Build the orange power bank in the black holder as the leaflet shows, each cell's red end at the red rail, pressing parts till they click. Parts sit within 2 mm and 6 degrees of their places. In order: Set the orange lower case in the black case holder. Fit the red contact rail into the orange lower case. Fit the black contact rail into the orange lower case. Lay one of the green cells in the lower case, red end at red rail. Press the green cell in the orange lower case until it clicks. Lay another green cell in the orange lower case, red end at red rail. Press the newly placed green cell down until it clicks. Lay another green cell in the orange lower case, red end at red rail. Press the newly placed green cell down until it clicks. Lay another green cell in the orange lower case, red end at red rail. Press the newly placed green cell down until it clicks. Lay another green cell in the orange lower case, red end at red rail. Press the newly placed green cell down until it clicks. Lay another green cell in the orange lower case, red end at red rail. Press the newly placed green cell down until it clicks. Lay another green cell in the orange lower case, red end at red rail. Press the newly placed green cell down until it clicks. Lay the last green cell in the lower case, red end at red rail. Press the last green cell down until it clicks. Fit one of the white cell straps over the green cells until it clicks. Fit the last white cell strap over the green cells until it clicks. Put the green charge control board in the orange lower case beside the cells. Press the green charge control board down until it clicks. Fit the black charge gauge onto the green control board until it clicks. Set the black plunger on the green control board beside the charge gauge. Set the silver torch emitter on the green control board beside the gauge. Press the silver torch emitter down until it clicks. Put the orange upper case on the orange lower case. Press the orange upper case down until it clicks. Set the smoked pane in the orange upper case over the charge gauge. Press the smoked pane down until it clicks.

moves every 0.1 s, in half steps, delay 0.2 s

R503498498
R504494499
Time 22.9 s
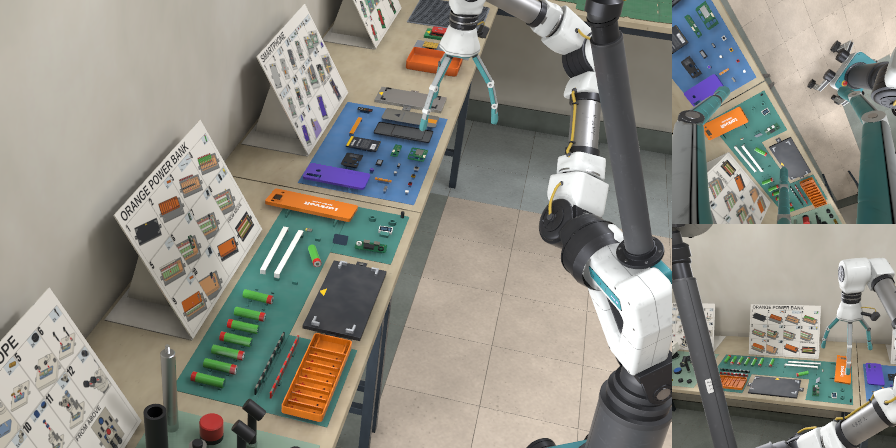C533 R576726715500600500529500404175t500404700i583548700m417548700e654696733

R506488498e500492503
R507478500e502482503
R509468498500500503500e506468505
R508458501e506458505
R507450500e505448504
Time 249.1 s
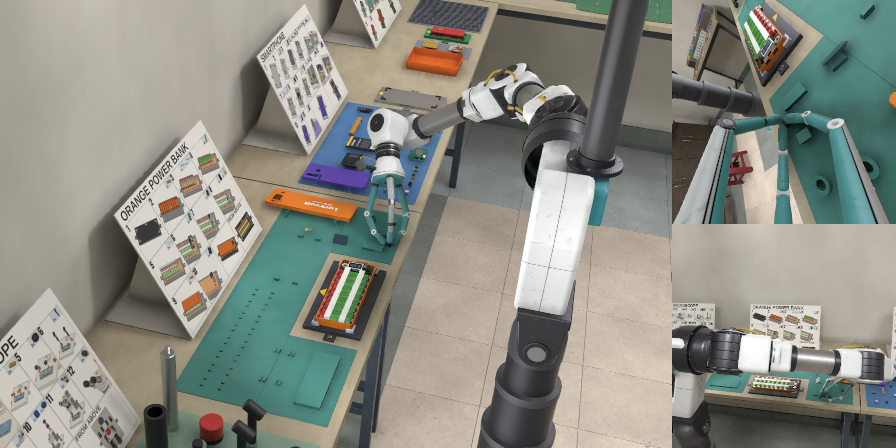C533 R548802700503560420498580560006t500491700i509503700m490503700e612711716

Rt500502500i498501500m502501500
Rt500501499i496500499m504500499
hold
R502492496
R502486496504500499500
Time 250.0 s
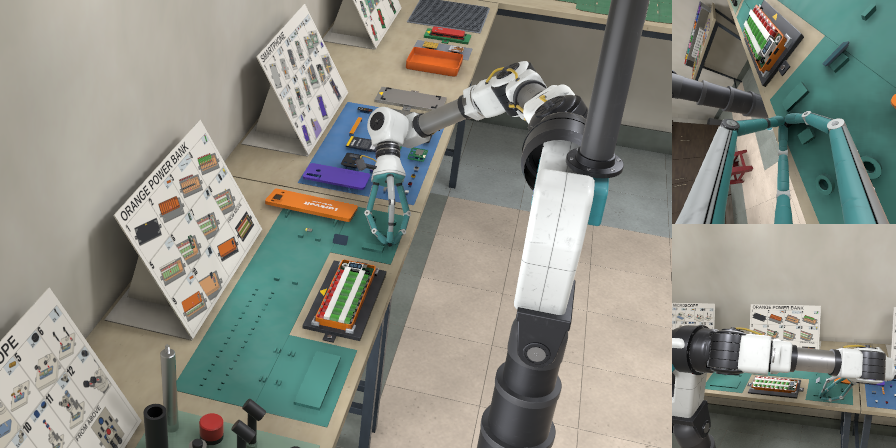C533 R548801700504566425498575566004t500494699i509503699m491504699e617705717

R501478472591500504500
R500482470596500505500
R500490470601498504500
R500496470601498504500
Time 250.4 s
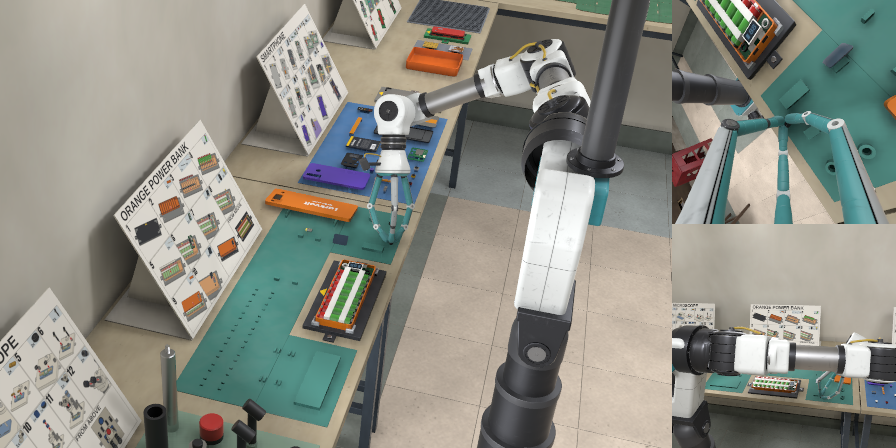C533 R549799698503594465497535594004t500494699i509504699m491504699e629693718

R498504474598500504500
R497508480594500504500e397550503
R497512482586502505500
R498510484575500503500
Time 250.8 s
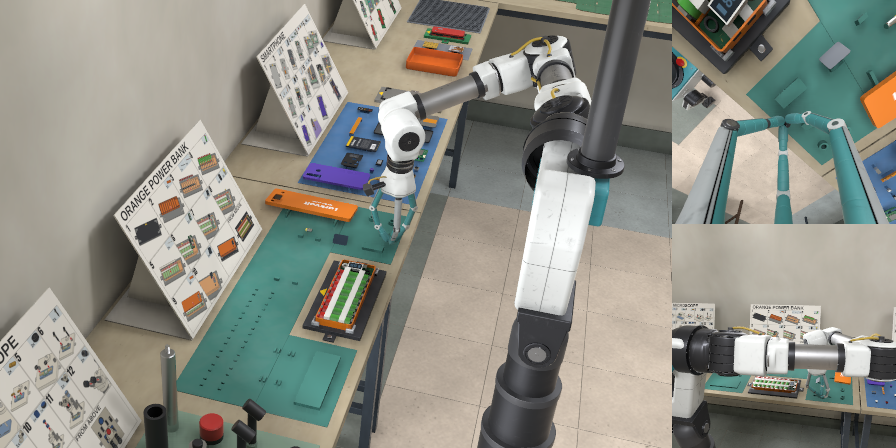C533 R549800698500597523495477597004t500494699i509504699m491504699e620697718

R502512489551502501500
R502512493
R503510498
R504508499
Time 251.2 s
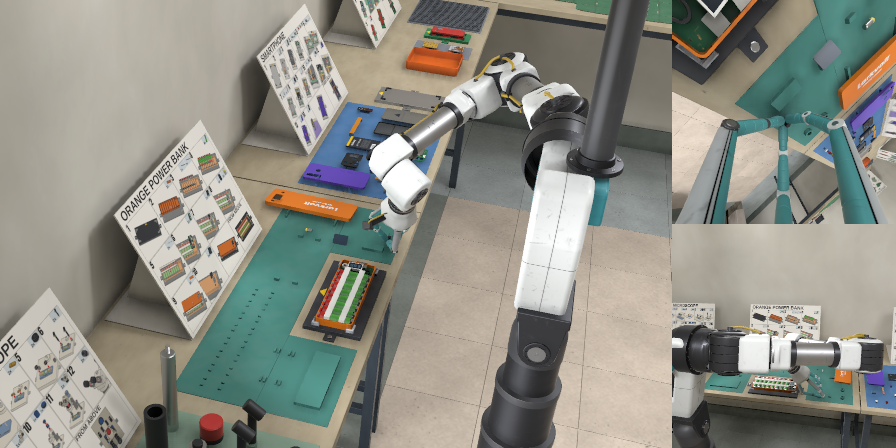C533 R548801698498581559497441581004t500494699i509504699m491504699e604707716

R504504499
hold
hold
R502498499t500499500i497499499m503500499
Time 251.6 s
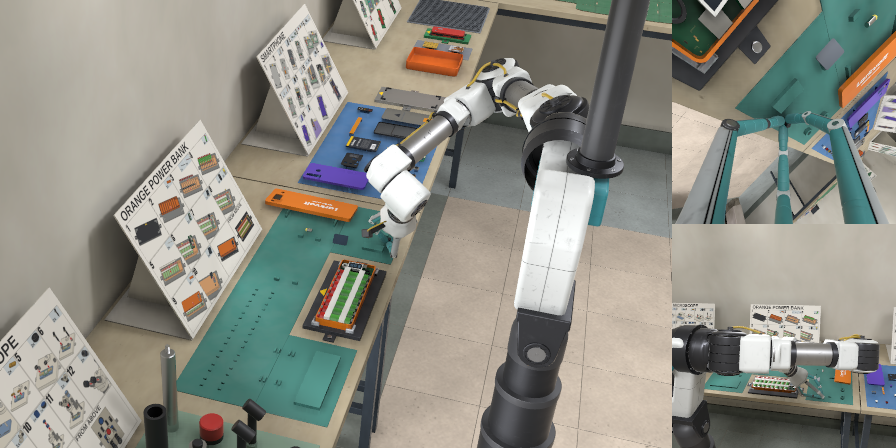C533 R548802698498580560497440580004t500495699i509504700m491504699e603708716

R500496497t500497501i498500500m501500500
R502492496t500490501i504503500m496503500
R502486496t500489501i505504500m495504500
R502478496t500489501i505504500m495504500
R502470496497504502500t500492501i502502500m498502500
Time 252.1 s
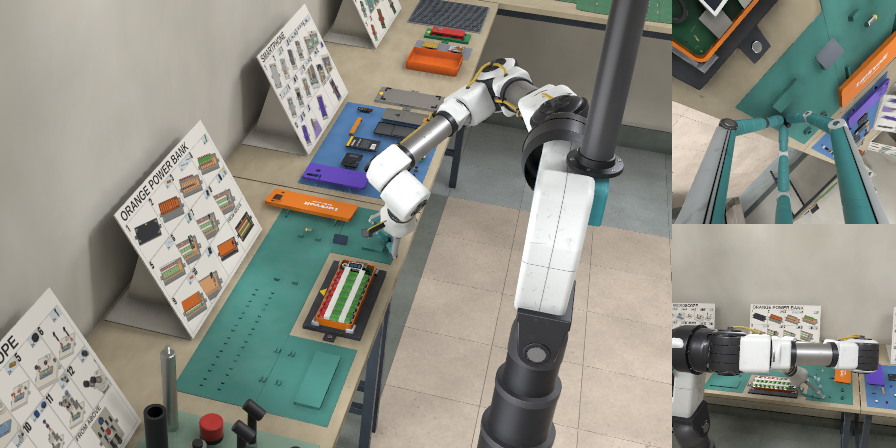C533 R548801698498580560497440580013t500489699i512506700m488507699e603708716

R501472502485524516500
R500478507471548532500t500501500
R500486513463568541500
R500488513460578540500t500502500
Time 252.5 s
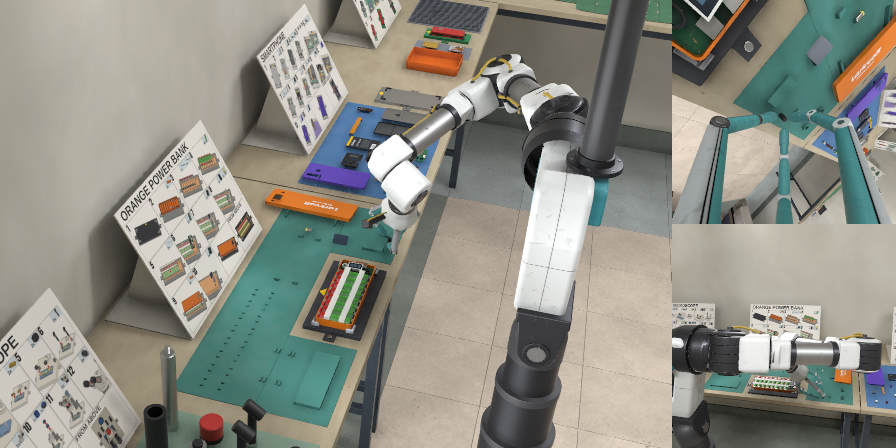C533 R549798698499584554512446584022t500482700i514508700m486509699e608704717

R500488513457582535500
R500490513456584531500
R499490516456586525500
R498490514457586520500
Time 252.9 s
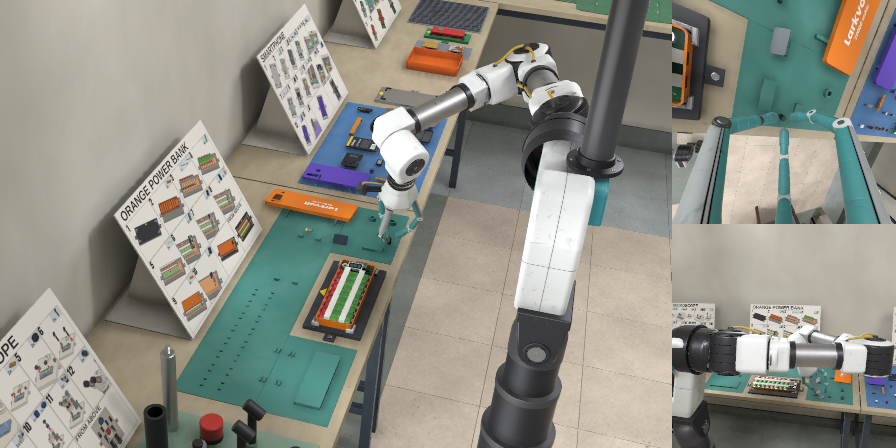C533 R548797699500595532560475576020t500483700i514508700m486509699e621697718

R498490514458588514500
R500492513462582509500
R500494510474558505500
R500494503487530502500
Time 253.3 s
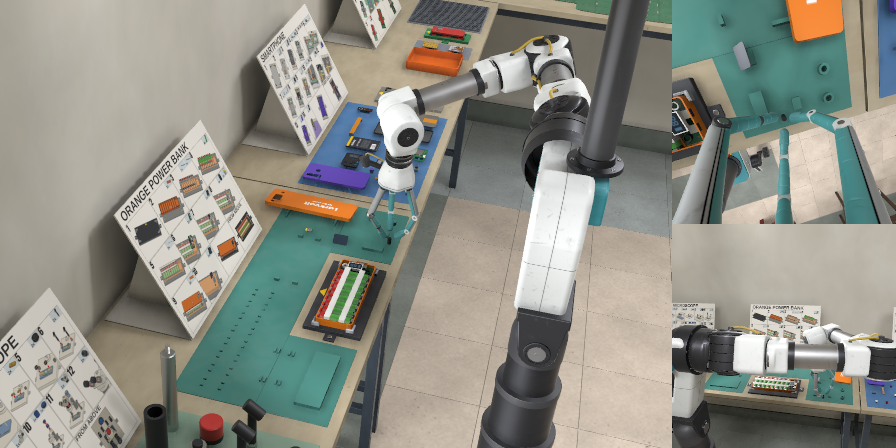C533 R548796700501600507593497538020t500483700i514508700m486509699e628693718

hold
hold
hold
hold
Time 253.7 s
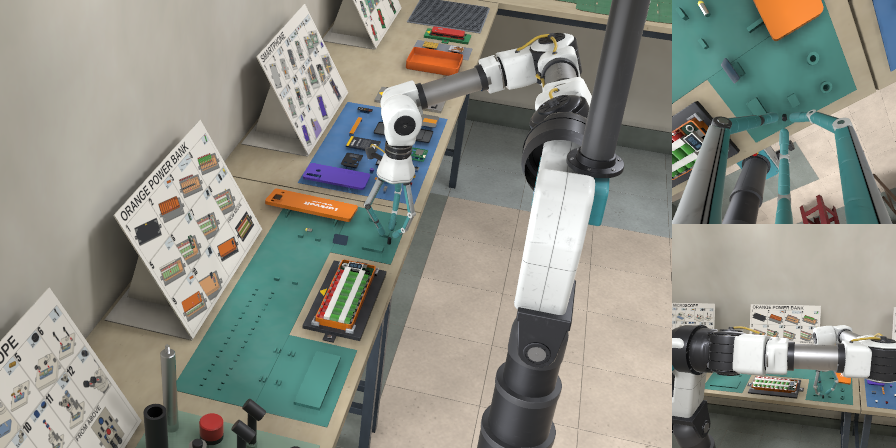C533 R548796700500600501597500525020t500483700i514508700m486509699e630692718

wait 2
R503508498498498501500
R506518498
R506524498
R503520498
R500514497
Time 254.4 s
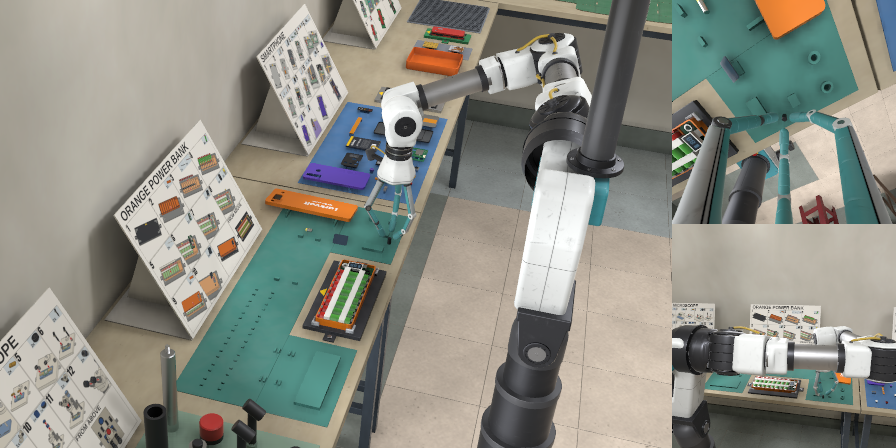C533 R549798700500600500597500526020t500483700i514508700m486509699e630693718

R499510498t500503500i497498500m502498500
Rt500506500i495497500m504497500
hold
R502498496t500506500i495497500m504498500
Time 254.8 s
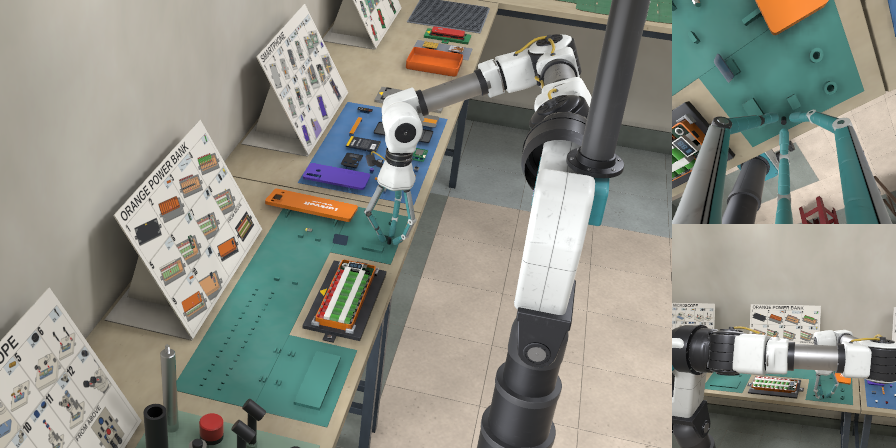C533 R548801701500600500597500526017t500485700i512507700m487508699e629693718

Rt500506500i495497500m504498500
Rt500506500i495497500m504498500
Rt500503498i496498498m503498498
Rt500504497i494496496m506496497
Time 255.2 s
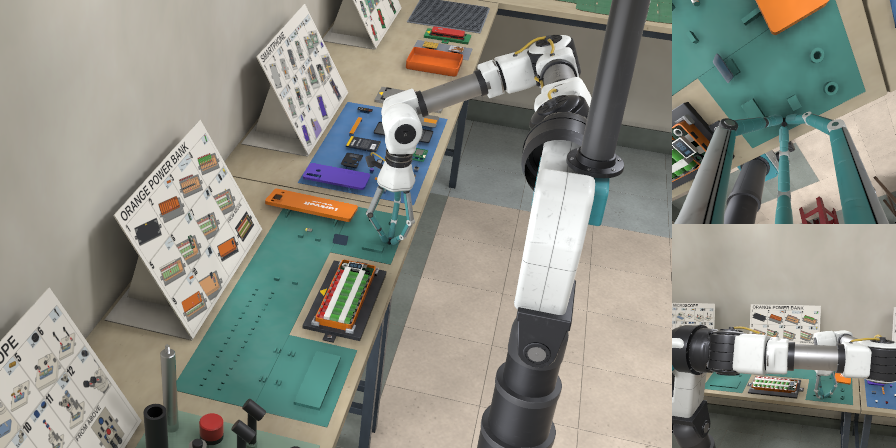C533 R548801700500600500597500526006t500492700i508505700m491506700e629693718

Ri494496497
Rt500504499m505497498
Ri495497498
hold
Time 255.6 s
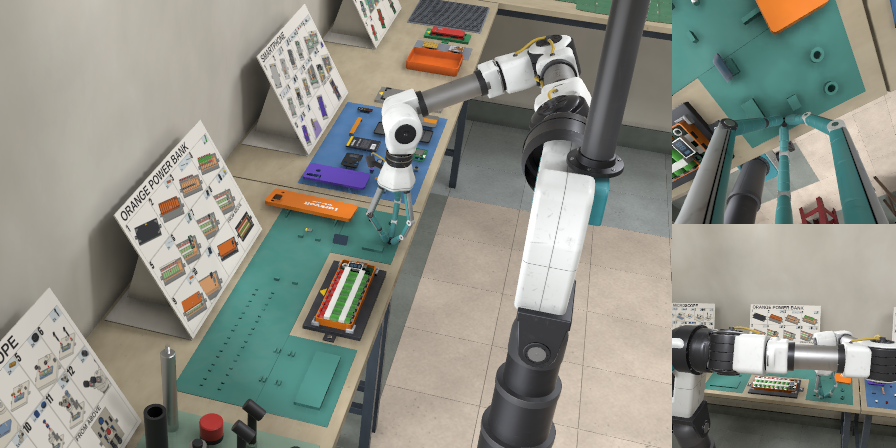C533 R549801700500600500597500526005t500492699i507504699m491505699e629693718

hold
R499474496
R498452487500500503500
R485440456499500506500
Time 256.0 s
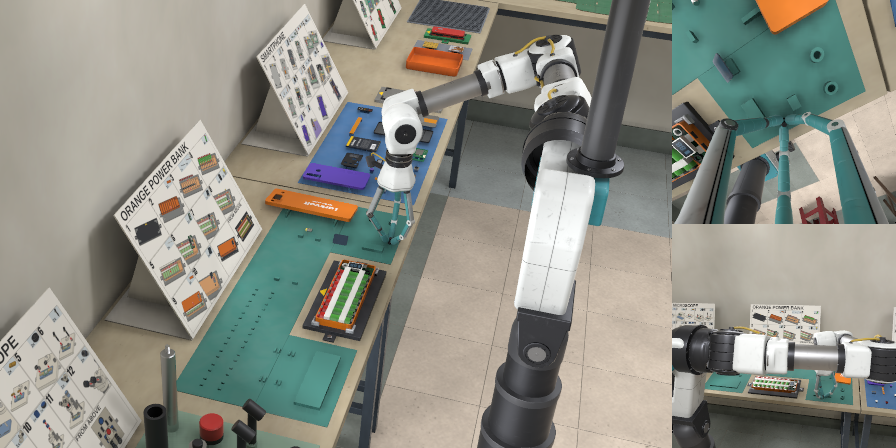C533 R549801700500600500597500526005t500492699i507504699m491505699e629693718

R472448421498500507500
R460466387497500510500
R454484372497500510500
R456494373497500510500e439526506
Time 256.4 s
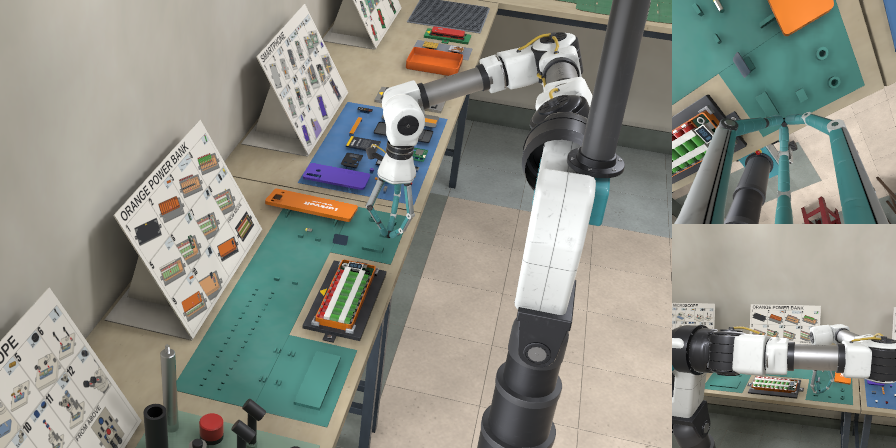C533 R545792692496600499597504526005t500492699i507504699m491505699e627693718

R459500383497500510500
R467504407496500508500
R477512430498500507500
R489510458498500504500
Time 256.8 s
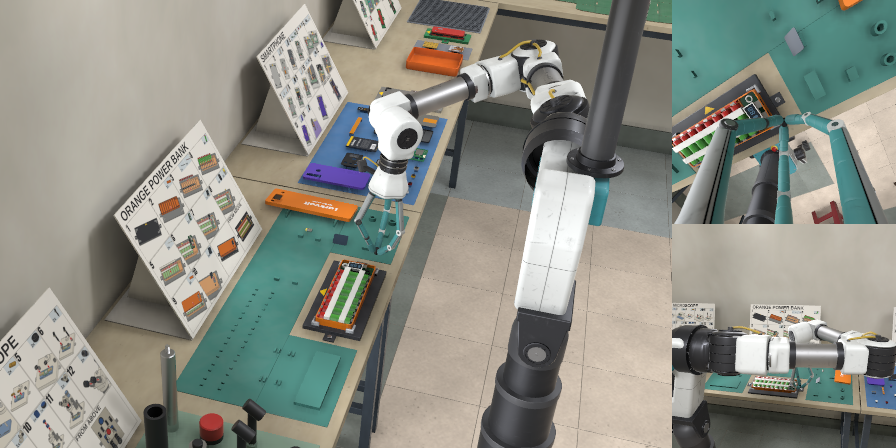C533 R537791671490600498596510526005t500492699i507504699m491505699e616699718

hold
hold
hold
hold
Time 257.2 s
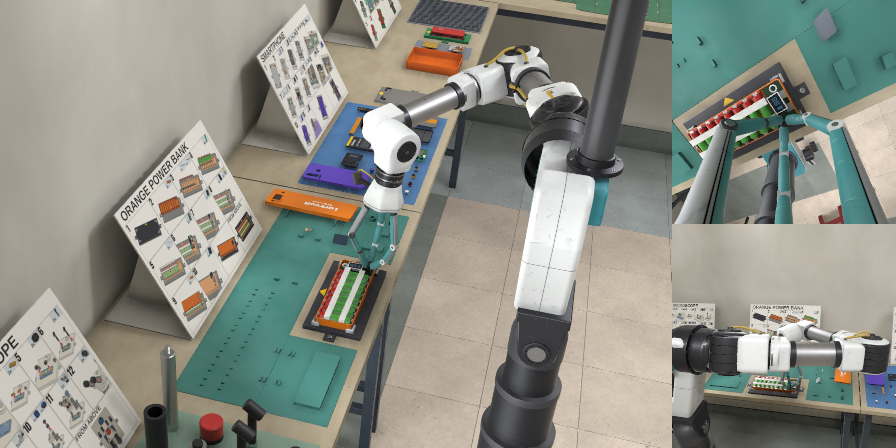C533 R535793664488599496596512526005t500492699i507504699m491505699e612701718

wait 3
R499506498
R497514500501502502500
R497516500
R499512498
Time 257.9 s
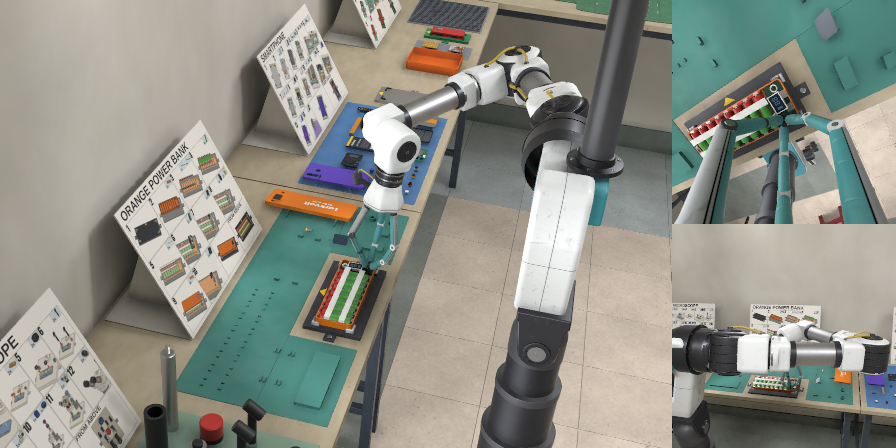C533 R535794664488599496596512526005t500492699i507504699m491505699e612701718

R500508497
R502508496
hold
hold
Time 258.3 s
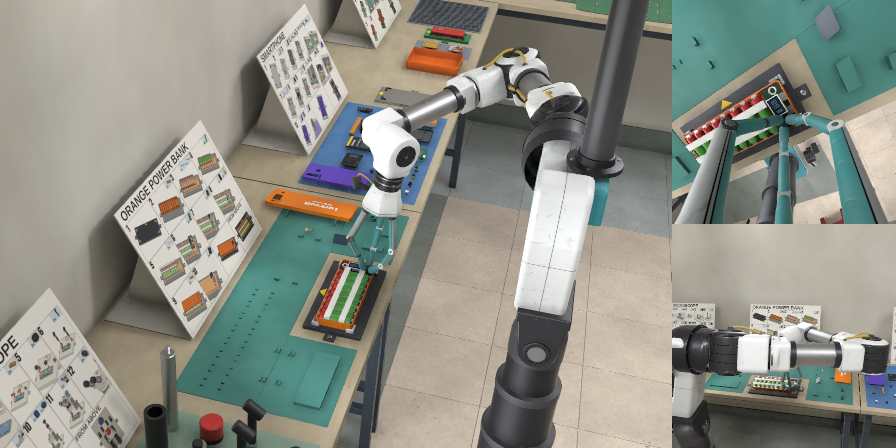C533 R534796664488599497596513525005t500493699i508505699m491506699e612702718

hold
Rt500502500i495498499m504497499
R502498499t500501500i498499500m501499500
Rt500499500i501500500m499500500
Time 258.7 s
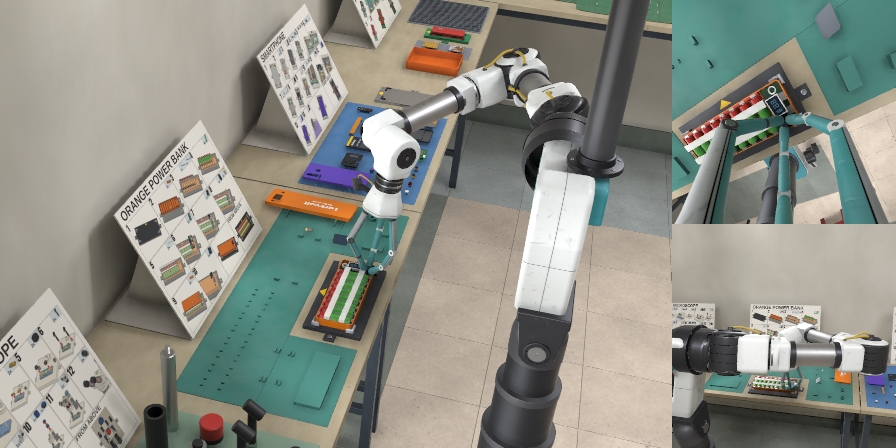C533 R534797664488599497596513525005t500493699i508505700m491506699e612702718

Rt500498500m499501500
Rt500498500i502501500m498501500
Rt500497500i502501499m497502500
Rt500495500i503502499m496503500
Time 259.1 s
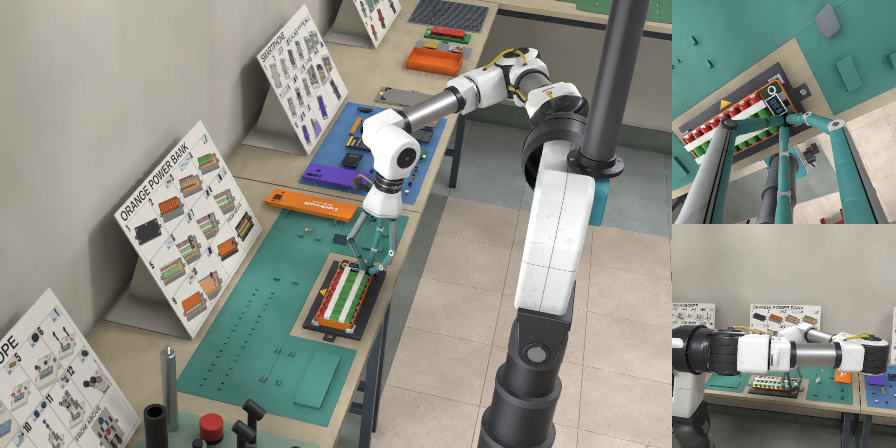C533 R534796664488599497596513525007t500492699i509506700m490506699e612702718

Rt500494501i502501500m495503501
Rt500494501m495504501
Rt500494501
Rt500494502m495505502
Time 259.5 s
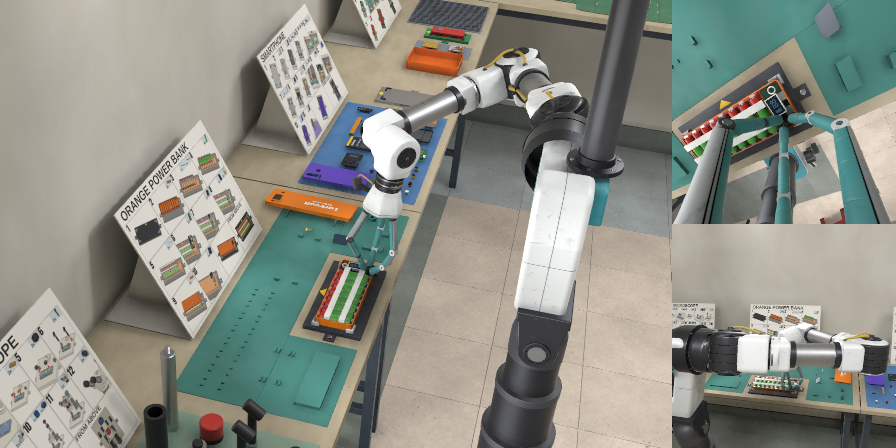C533 R534797665488599497596513525011t500491698i512507699m489506698e612702718

Rt500493502m495505502
hold
R498500497
Rt500493502
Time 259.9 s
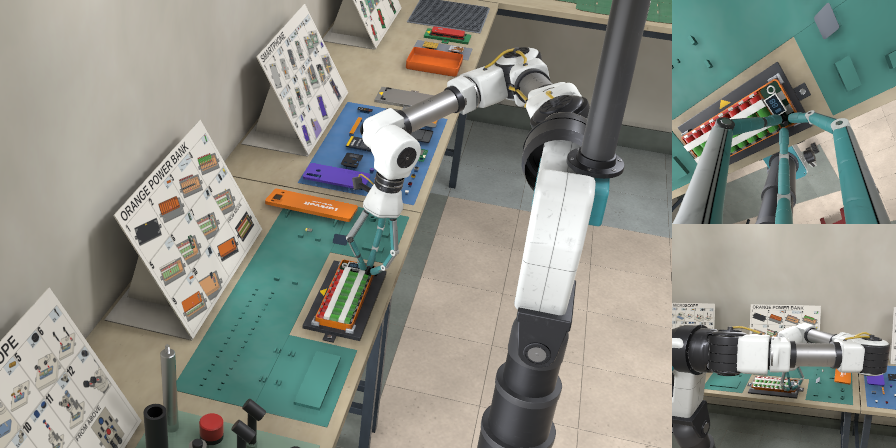C533 R535796665488599497596513525015t500489698i512507700m486509699e612702718

R498498497
R498488497t500492502
R496478498502496499500t500488502i502501500m495503501
R487470510504478499500t500487503m500499500
R480472523506456498500t500498501i502501500m502497500
R469480541509432498500t500505499
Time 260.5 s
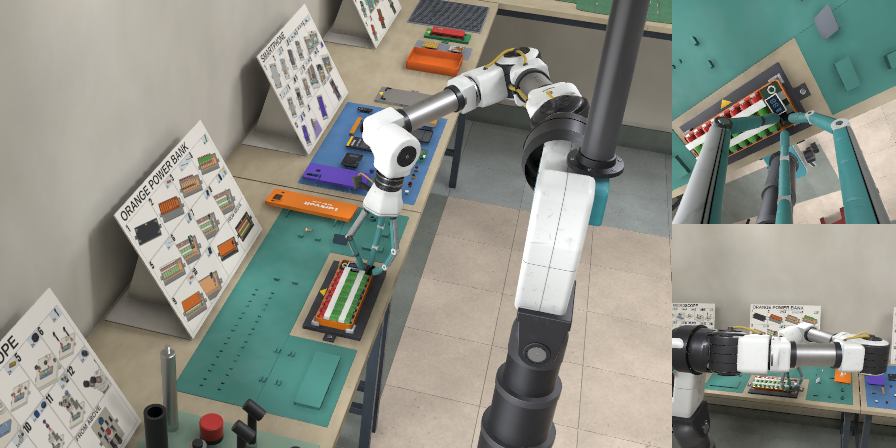C533 R534794665488599497596512526026t500479700i513508700m482512700e612701718

R459488556510414500500
R454494565512402499500t500503499
R451496567512396499500
R451496567510392497500
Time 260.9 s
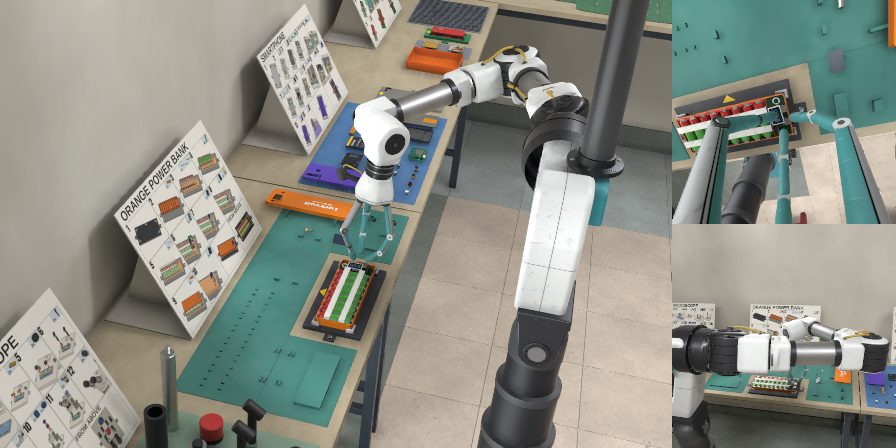C533 R528791672490599497577509563022t500482700i514509700m485509700e610701718

R448498567510392497500
R449498569510392497500e468500497
R449498569509392498500e465498497
R451496567508392497500
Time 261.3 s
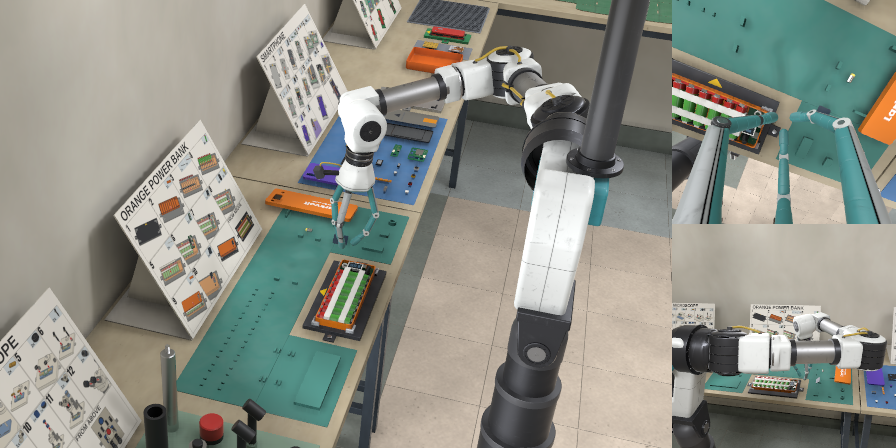C533 R519791685494600498524503597022t500483700i514509700m485508700e605701718

R451496567508392497500
R449496566506394495500
R451498565505396496500
R458506557505406496500
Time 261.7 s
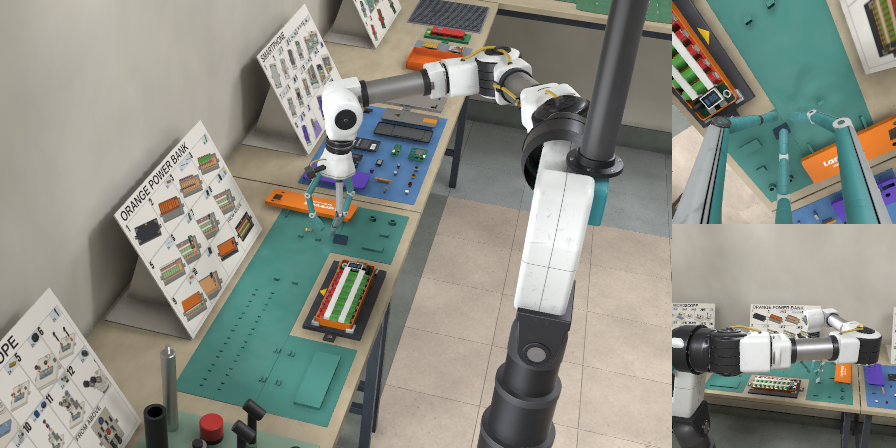C533 R511791697497600499460500592022t500483700i514509700m485508700e597702717

R465512547503418498500
R477520532503436498500
R486522518502452499500
R495518506503472500500
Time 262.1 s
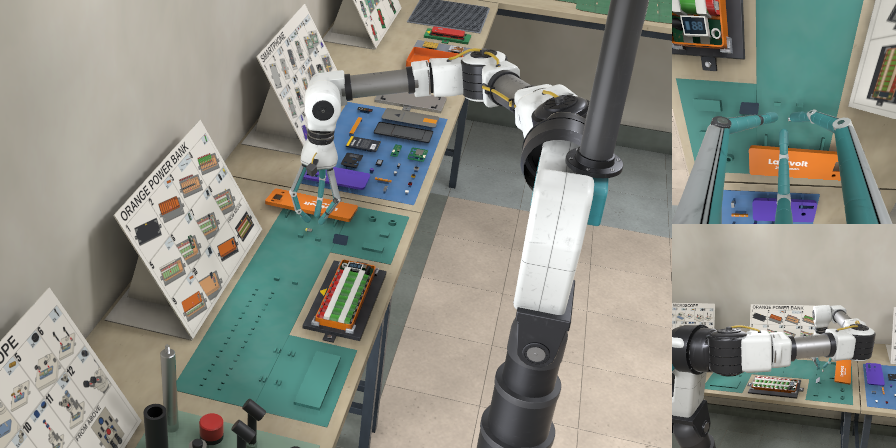C533 R503793707500600499418500558022t500483700i514509700m485508700e590703715

R499508498501486502500
hold
hold
hold
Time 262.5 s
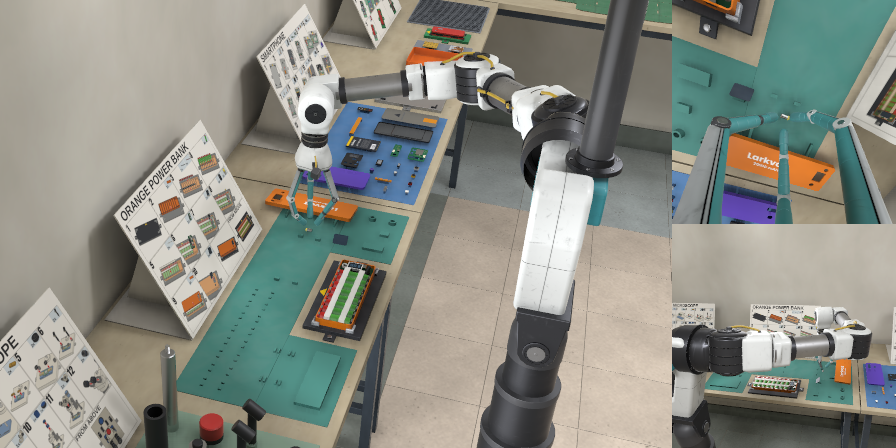C533 R502796709500600500410500543022t500483700i514509700m485508700e589704714

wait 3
R502508499500498500500t500501500i499499500m502499500
R502518499500496500500
R502526499
R499526498
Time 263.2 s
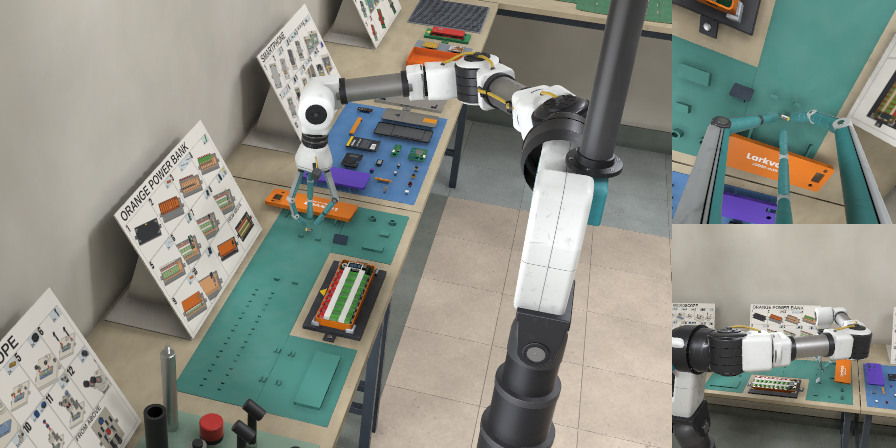C533 R502797709500600500409500542020t500483700i514508700m486508700e589705714

R500520497
R500514497t500503500i497498500m504498500
Rt500505500i495497500m505497500
Rt500505500
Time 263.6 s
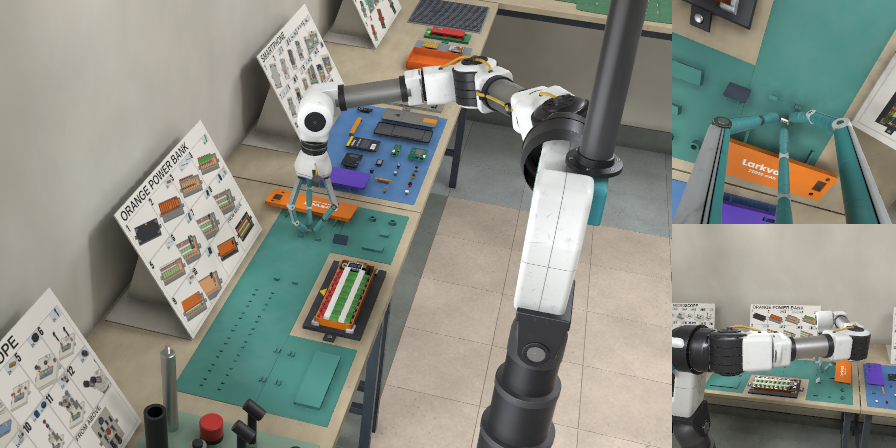C533 R502802709500600500409500541018t500484700i513508700m487507700e588707714

Rt500503499i496498498m505497498
R502500496t500503499i496498498m506497498
hold
hold
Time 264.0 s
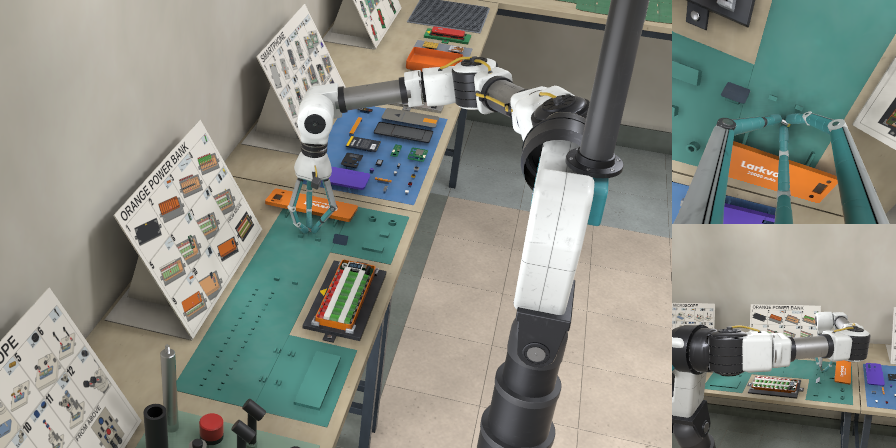C533 R502802709500600500409500541007t500489699i508505699m491505699e588707714

R502498496500536500500
R502498496500572500500
R502498493500598500500m504497499
R502498493500604500500e497498500
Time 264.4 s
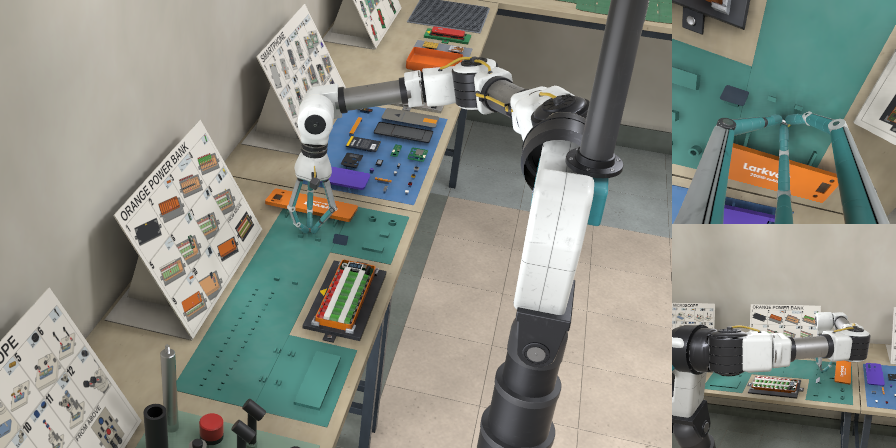C533 R502802709500600500417500556006t500490699i508504699m492505699e588707714

R502498493500606500500i496499499
R502498496500608500500
R502498496500608500500
R502498496500608500500
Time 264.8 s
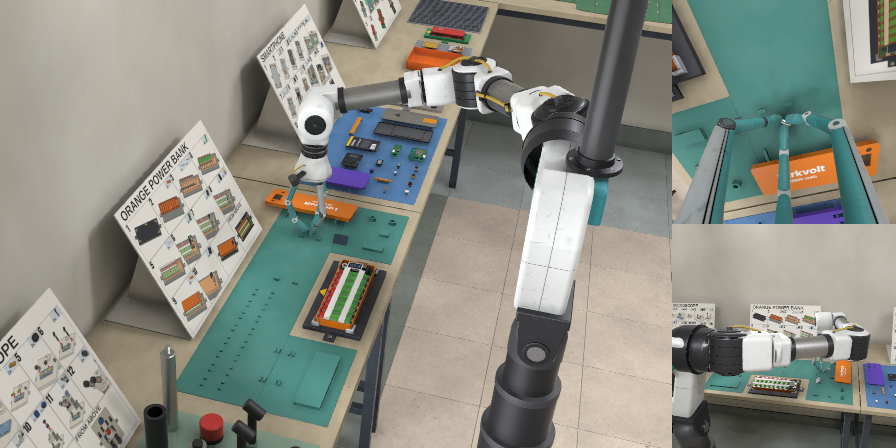C533 R502802708500600500467500594006t500490699i508504699m492505699e588707714

R502498496500606500500m503497499
R502498496500606500500
R502498496500608500500
R502498496500602500500i497500499m502498499
